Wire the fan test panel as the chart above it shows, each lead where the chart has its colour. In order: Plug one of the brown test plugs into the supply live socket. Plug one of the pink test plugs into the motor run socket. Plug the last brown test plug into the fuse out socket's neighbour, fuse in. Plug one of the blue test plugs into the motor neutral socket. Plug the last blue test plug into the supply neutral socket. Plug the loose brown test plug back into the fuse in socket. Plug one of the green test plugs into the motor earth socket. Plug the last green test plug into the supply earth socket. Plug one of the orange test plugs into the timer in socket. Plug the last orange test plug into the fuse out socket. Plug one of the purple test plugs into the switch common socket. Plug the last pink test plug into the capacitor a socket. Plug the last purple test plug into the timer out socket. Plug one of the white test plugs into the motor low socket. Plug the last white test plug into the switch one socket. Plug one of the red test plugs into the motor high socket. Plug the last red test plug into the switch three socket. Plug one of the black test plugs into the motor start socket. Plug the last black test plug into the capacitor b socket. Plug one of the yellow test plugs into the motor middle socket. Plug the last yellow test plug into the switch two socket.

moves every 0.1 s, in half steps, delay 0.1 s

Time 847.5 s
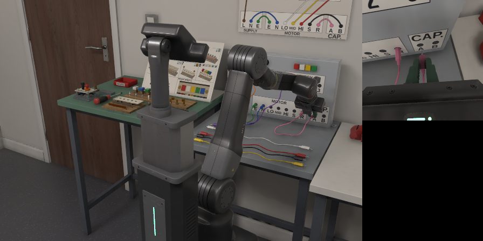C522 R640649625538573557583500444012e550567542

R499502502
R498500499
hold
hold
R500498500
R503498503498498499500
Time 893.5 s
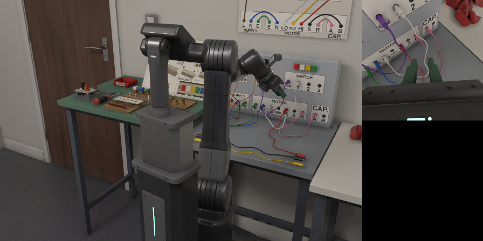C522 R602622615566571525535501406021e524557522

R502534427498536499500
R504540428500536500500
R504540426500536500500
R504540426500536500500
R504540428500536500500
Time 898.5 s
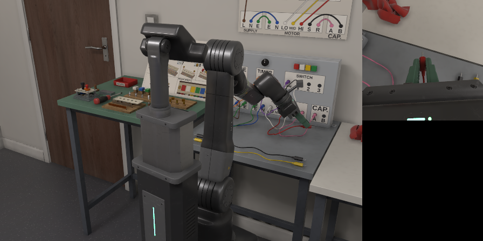C522 R620637582570571494492499400012e527558521

R527460555500462500500
R527460553503460499500
R527462553502460501500
R527460553500462500500
R527460555500462500500
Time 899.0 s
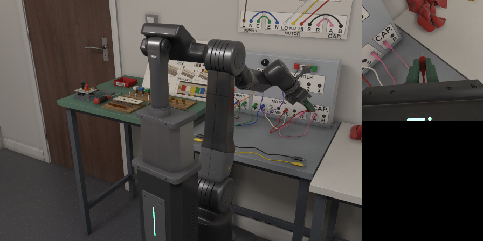C522 R628627597567571520529500404012e529558523

R527460555500462500500
R527460553500462500500
R526462552500462500500
R526462552501462498500
R526468552501460498500
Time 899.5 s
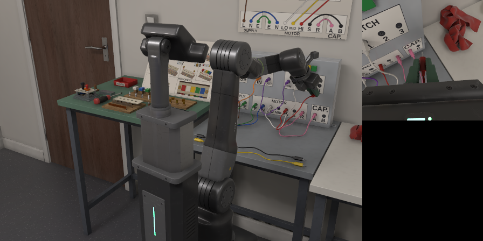C522 R635616613555571543561500421012e535560528

R524478550500460500500
R522496543500464500500
R518510535500470500500
R510512522500480500500
R505508510500488500500
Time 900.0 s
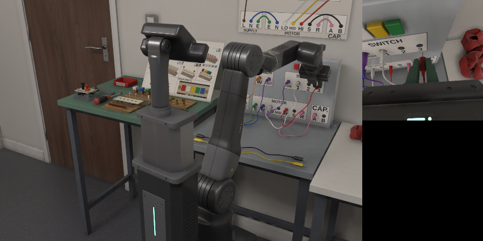C522 R641614625539572558583500445012e545563536

hold
hold
hold
hold
R498500499
hold
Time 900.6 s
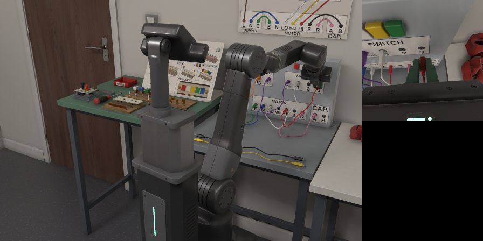C522 R642615626537572560585500448012e546564536

hold
hold
R499500502
R501500504500498500500
R502498507
R504496508
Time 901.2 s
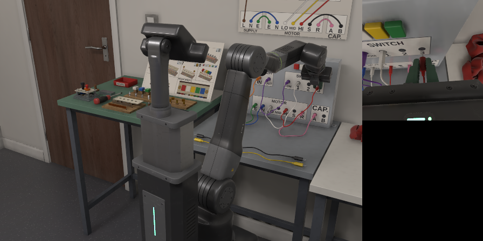C522 R642616627536572560586500449012e547564537

R505496510
R507498511
R508500513
R510500516
R510500516
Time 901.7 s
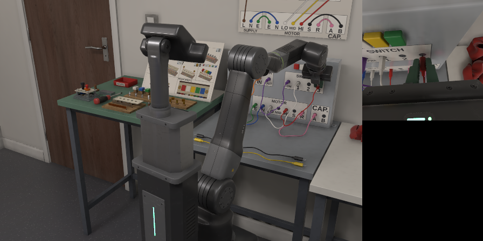C522 R644615630535572559586500449012e549566540

R512500516
R510500516
hold
hold
R503498503
R500498500503500497510
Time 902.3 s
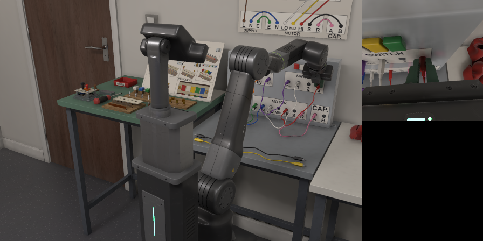C522 R645615631535573559586500449012e550566541

R499498497503500499509
R498498499503500499500
hold
hold
hold
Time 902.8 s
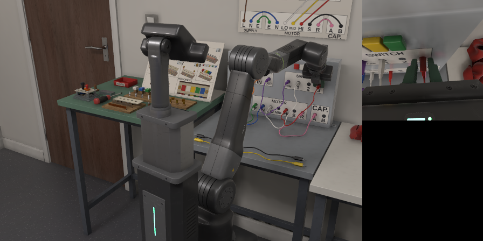C522 R645615631536572560586500449021e549566541

hold
R497492495500498500500
R494486492500494500500
R487472488500488500500
R476464482500482500500
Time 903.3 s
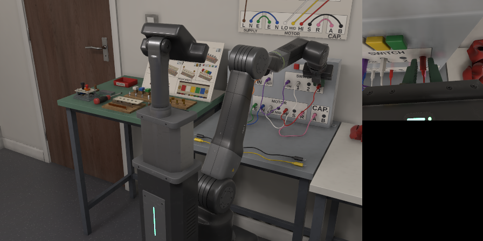C522 R644612630533572562588500453021e549565539

R456474480500476500500
R435490480500472500500
R416506482500470500500
R402520484500472500500
R398528485500472500500
